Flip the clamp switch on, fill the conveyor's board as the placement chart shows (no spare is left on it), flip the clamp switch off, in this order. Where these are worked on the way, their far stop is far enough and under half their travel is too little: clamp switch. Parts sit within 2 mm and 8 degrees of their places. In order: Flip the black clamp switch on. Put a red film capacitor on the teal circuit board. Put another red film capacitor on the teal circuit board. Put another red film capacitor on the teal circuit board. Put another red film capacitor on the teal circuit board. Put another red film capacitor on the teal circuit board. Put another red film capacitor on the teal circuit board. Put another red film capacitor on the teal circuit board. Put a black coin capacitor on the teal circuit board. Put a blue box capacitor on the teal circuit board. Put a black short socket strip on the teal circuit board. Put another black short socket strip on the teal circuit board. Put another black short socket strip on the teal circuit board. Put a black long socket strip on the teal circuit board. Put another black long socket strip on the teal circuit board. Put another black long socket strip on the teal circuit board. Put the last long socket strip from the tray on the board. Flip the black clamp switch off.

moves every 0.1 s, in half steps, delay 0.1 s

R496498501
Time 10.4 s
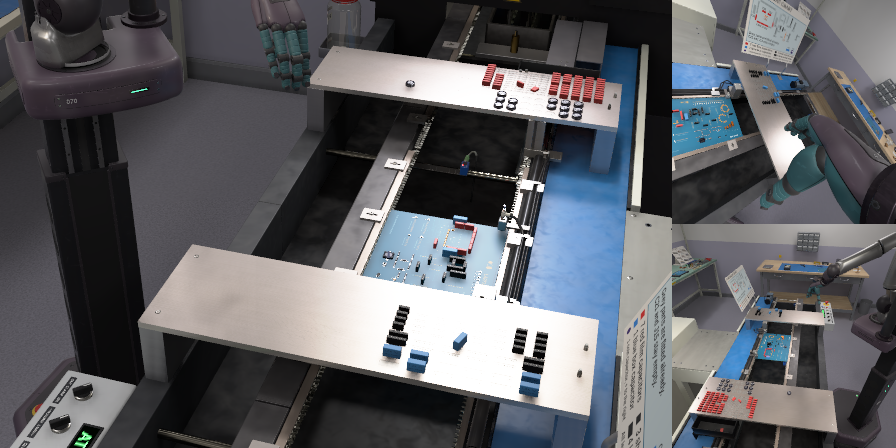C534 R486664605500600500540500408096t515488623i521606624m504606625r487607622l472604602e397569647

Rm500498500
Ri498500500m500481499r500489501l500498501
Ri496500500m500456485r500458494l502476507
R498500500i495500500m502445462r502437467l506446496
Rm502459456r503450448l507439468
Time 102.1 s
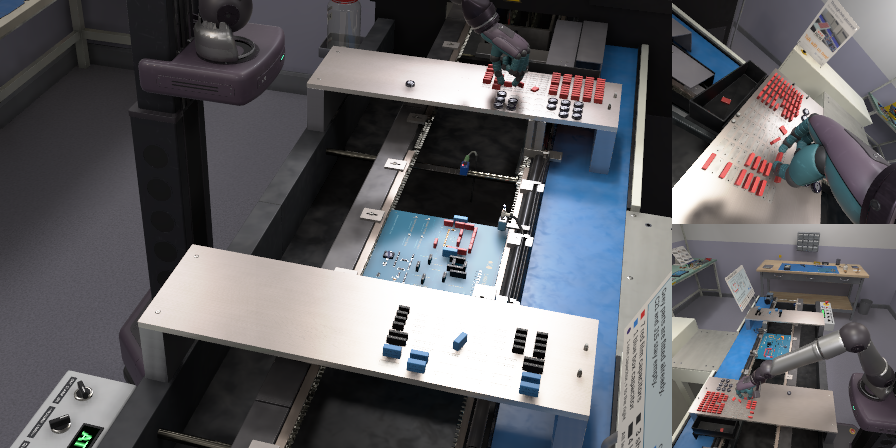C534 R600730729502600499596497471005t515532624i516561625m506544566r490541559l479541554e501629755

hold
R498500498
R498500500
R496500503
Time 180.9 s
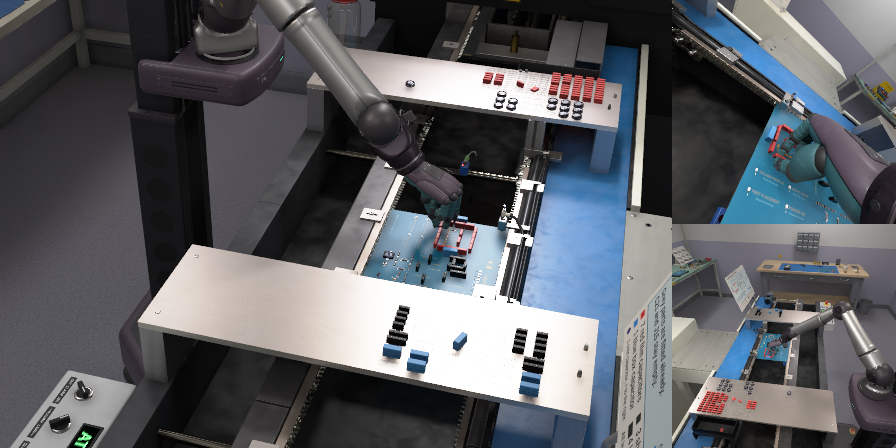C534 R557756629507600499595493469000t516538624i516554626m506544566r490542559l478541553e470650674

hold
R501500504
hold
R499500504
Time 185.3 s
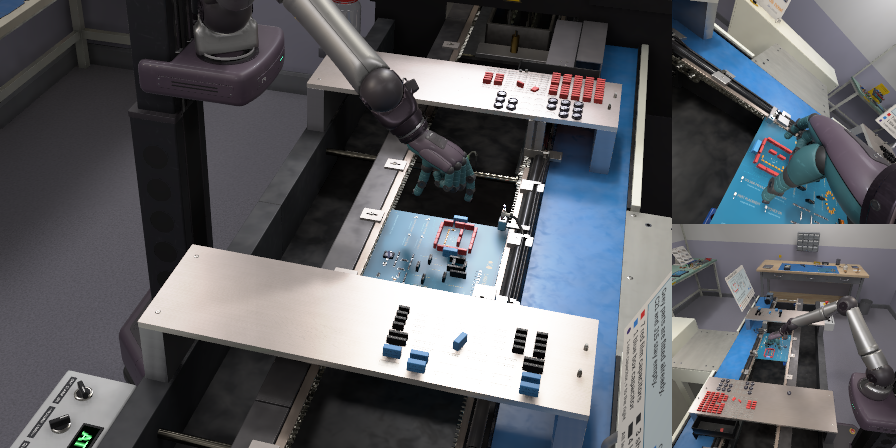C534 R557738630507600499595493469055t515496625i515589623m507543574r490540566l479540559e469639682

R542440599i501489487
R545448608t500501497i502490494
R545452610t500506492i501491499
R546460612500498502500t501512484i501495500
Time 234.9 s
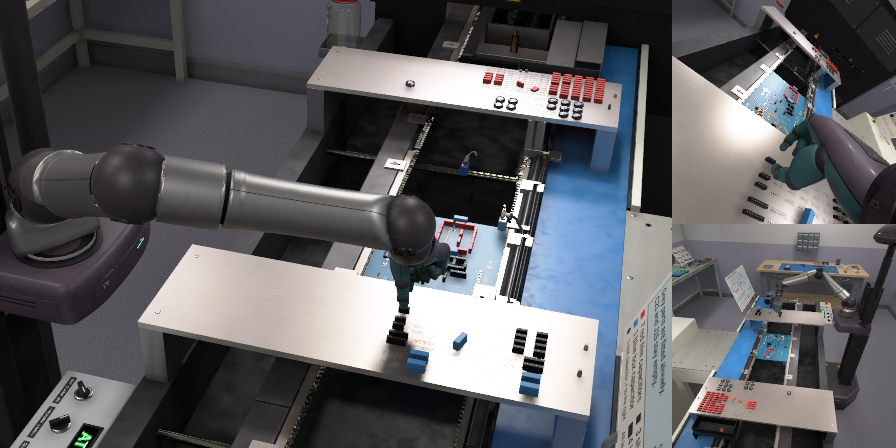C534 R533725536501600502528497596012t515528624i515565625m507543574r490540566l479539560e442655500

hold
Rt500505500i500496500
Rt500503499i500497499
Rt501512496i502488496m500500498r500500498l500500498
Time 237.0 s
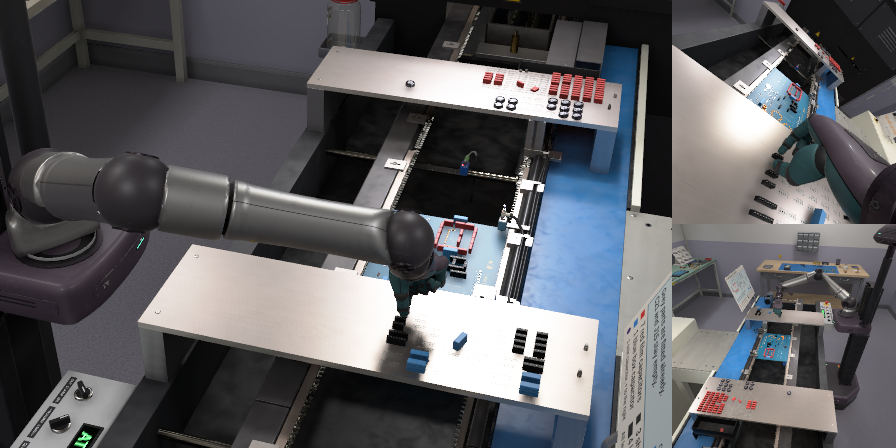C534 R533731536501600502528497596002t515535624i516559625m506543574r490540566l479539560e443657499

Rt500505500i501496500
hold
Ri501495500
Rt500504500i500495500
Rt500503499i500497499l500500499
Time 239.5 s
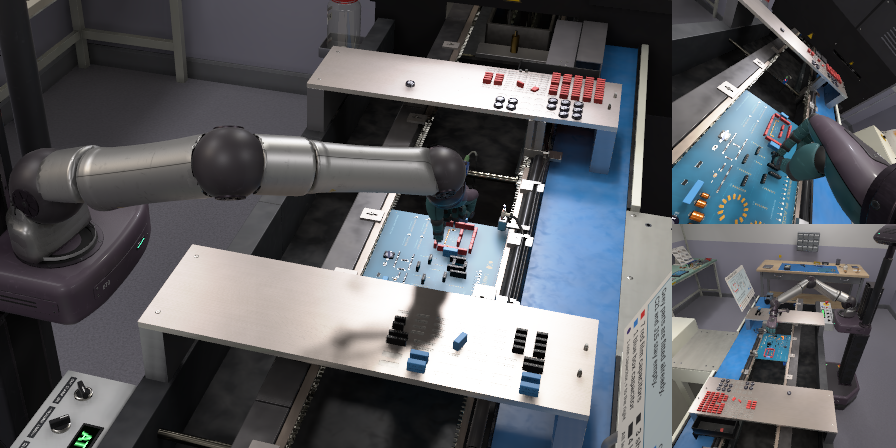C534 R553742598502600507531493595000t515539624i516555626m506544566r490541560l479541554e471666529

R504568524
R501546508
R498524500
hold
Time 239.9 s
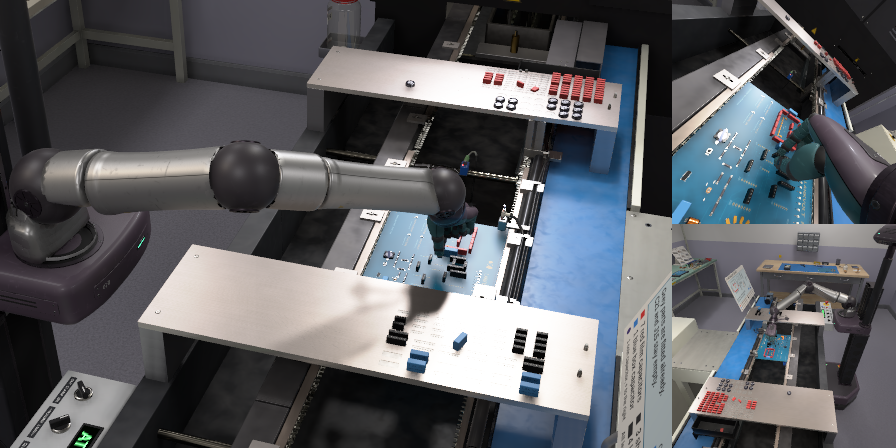C534 R553751601502600507531493595000t515539624i516555626m506544566r490541560l479541554e473671531

hold
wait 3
R495498497
R495496495
hold
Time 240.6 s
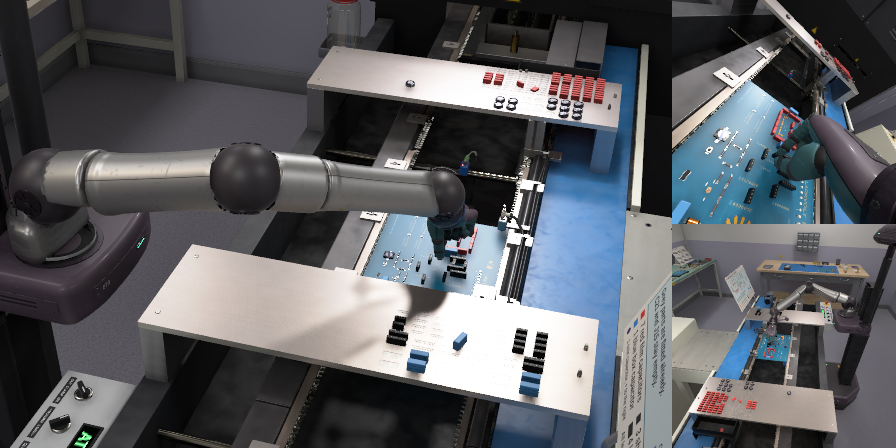C534 R553752601503600507531493595000t515539624i516555626m506544566r490541560l479541554e474672531

hold
Rt500506498r500501499
hold
hold
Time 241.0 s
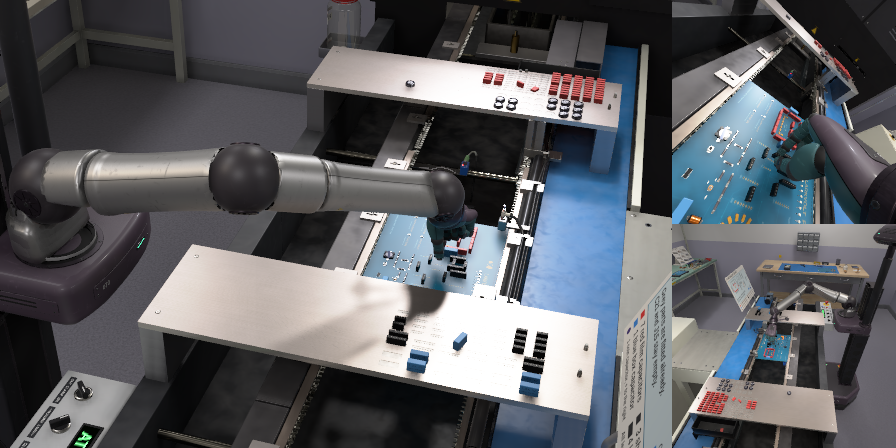C534 R553752600503600507531493595000t515539624i516555626m506544566r490541559l479541554e473672530

R500504500500502500500
R500510500
R498514500
R496512499
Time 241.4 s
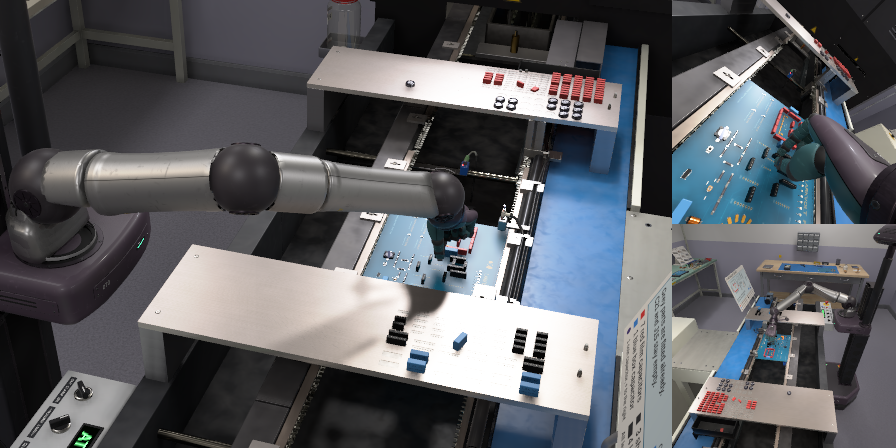C534 R554752601502600507532493594000t515539624i516555626m506544566r490542559l479541554e474672531

R495510497
R497506496
R498504498
hold
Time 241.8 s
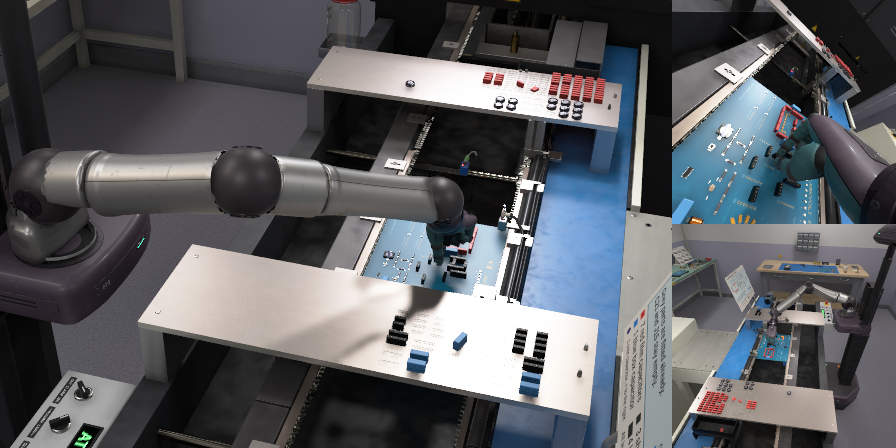C534 R553755600502600507532493594000t515539624i516555626m506544566r490542559l479541554e474673530

R498500500
R500500500
R500500500
hold
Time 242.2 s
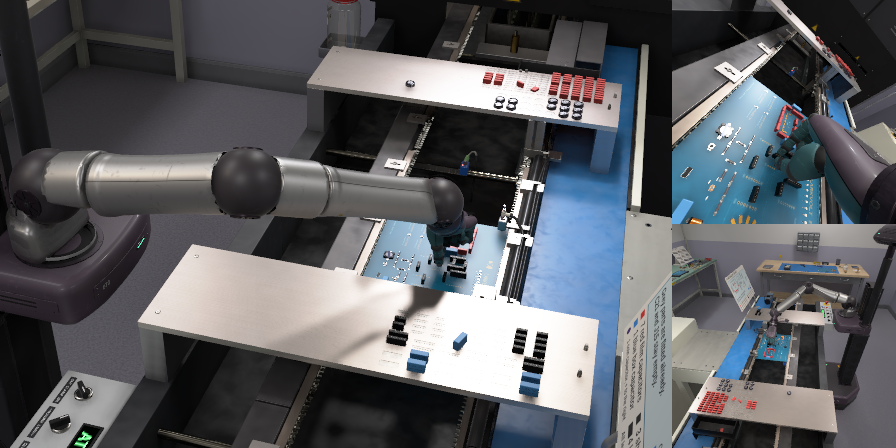C534 R553755601502600507532493594000t515539624i516555626m506544566r490542559l479541554e474674531

R496498501
hold
R496498499
R495498497
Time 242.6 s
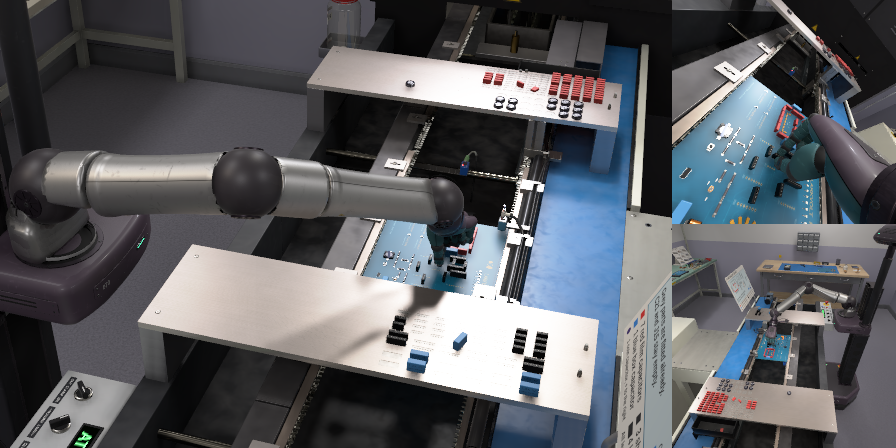C534 R553755601502600507532493594000t515539624i516555626m506544566r490542559l479541554e474674531

R497498494
hold
R499498496
R500498498
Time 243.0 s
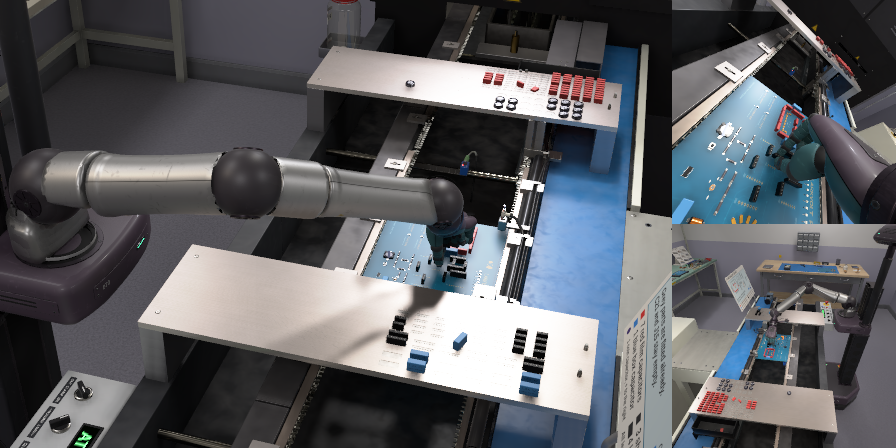C534 R553755600503600507532493594000t515539624i516555626m506544566r490542559l479541554e474674530

R500498500
R498498502
R498500500
hold
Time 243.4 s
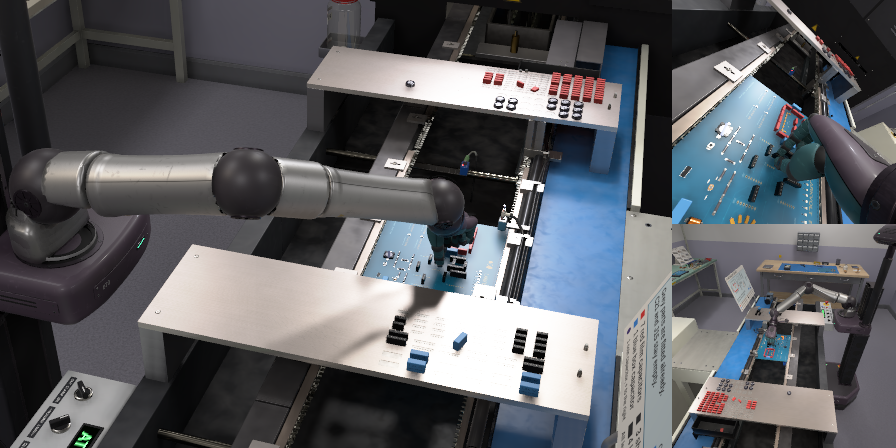C534 R554755601502600507532493594000t515539624i516555626m506544566r490542559l479541554e474674531

R496500499
hold
hold
R498498498
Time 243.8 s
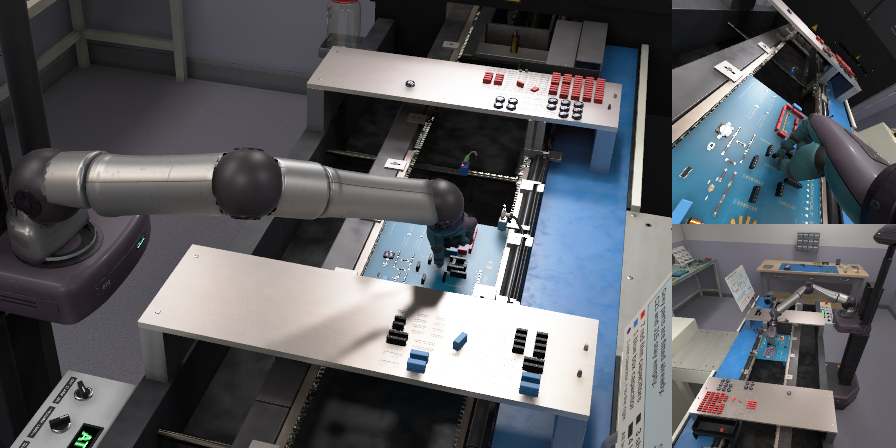C534 R554756601502600507532493594000t515539624i516555626m506544566r490542559l479541554e474674531

hold
Rt501505499i501494499
R498500498t500502500i500498500
Rt500499500i500501500
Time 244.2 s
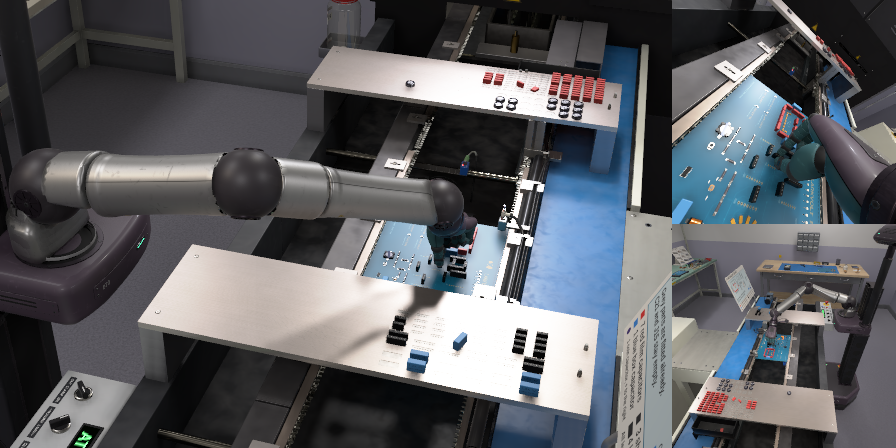C534 R554756601502600507532493594000t515539625i516555626m506544566r490542559l479541554e474674531

R498500498t500497499i500503499
Rt500495499i499506499
R498494498t500494499i499507499m500500502r500499503l500499502
R496484499t500496500i499504500r500499505l500498503
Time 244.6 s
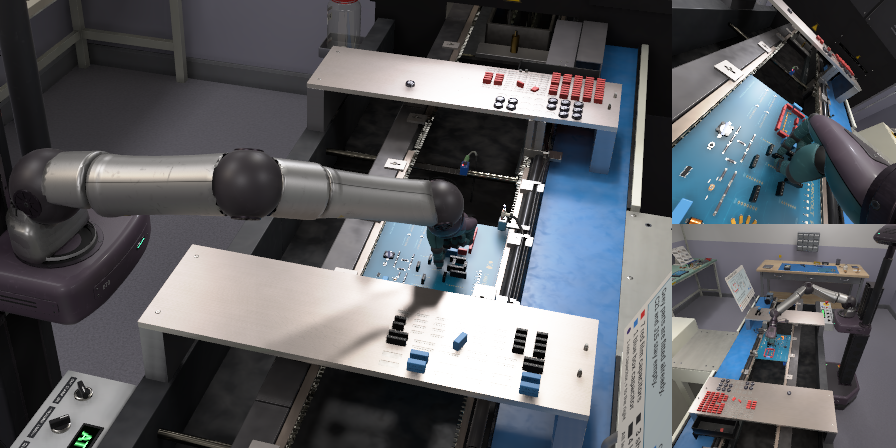C534 R554756600503600507532493594000t515536624i516558625m506544566r490542559l479541554e474674531

R496466499m500500502
R495450497500502500500m500500502r500500504l501499503
R494436485500510500500m500500502
R489430471500520500500m500500502
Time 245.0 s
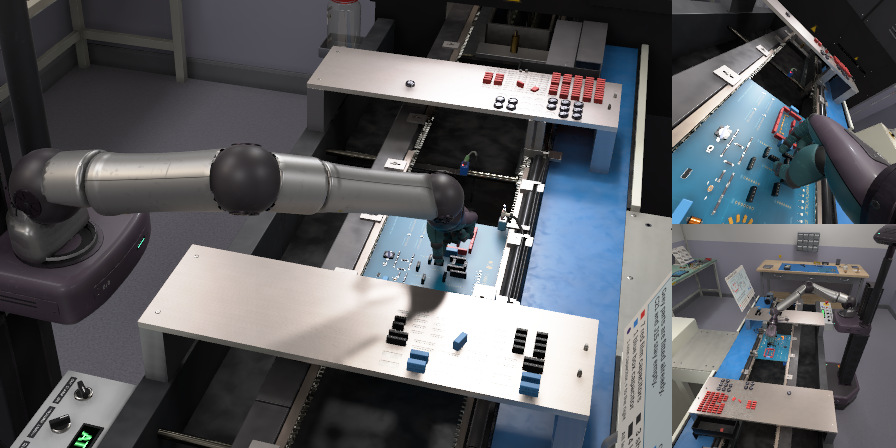C534 R553752600503600507533493594006t515532624i515562626m507544569r490541564l479539557e473671530

R484432460500532500500m500500502l500500501
R483438454498540500500m500500502
R481444452498544500500m500500502l500500501
R481448452498546500500m500500502
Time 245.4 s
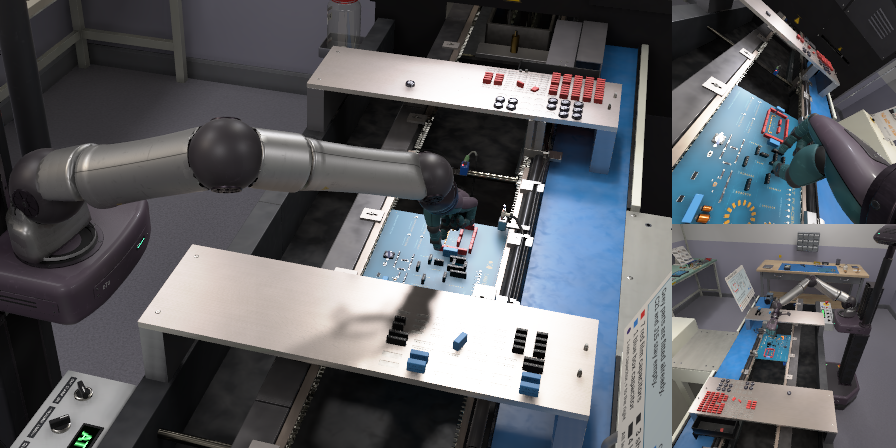C534 R552740595504600506547493588006t515532624i515562626m507543571r491541565l479539559e467659527

R480448450500546500500m500500502
R482450450500546500500
R482452448500546500500
R482454446500546502500
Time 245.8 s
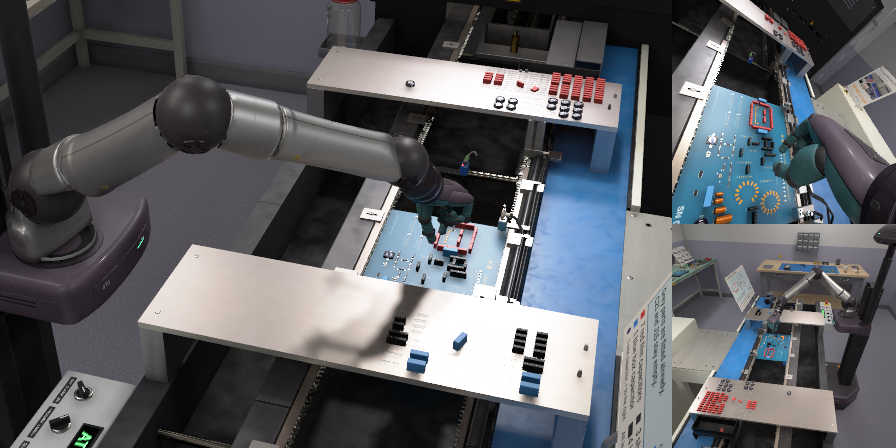C534 R549731586505600504570494572005t515532624i515562625m507543573r491541566l479539559e457644528

R479458445498546502500
R477462443498546502500
R476468439498548500500
R476474437500548500500
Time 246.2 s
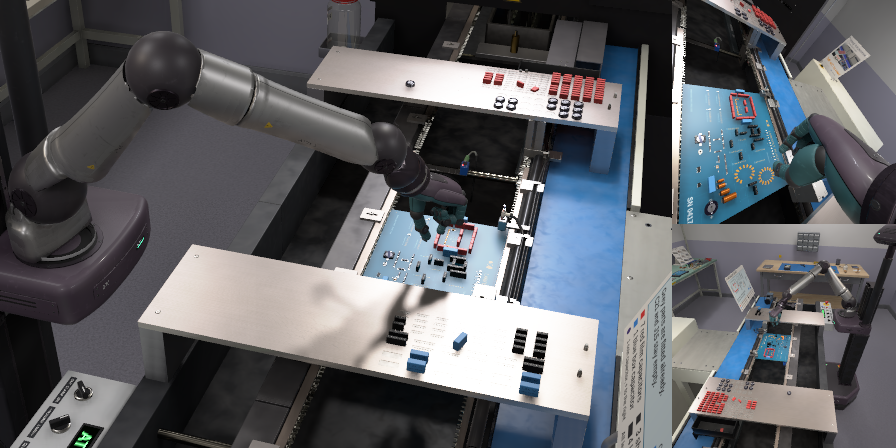C534 R546724577504600503587495549005t515532624i515562625m507543574r491541566l479539559e448631534

R476480435500546500500
R476486435500546502500
R477490433498546502500
R475494433498546502500
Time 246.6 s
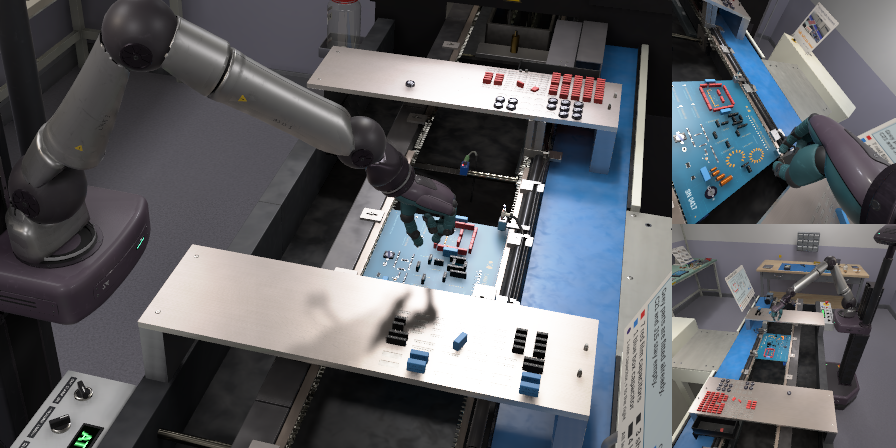C534 R542721566505600502597495523005t515532624i515562625m507543574r491541566l479539559e440623543

R475496431498546500500
R475498431500546500500
R475498431500548502500
R477498433500546502500
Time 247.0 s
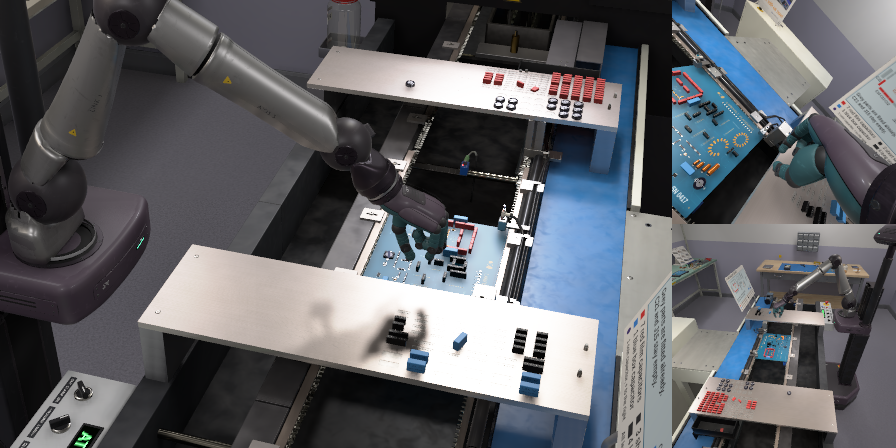C534 R538721554504600500600496495005t515532624i515562625m507543574r491541566l479539559e436619553

R475498431498544502500
R475500427498540500500
R471502417498528500500
R469506416
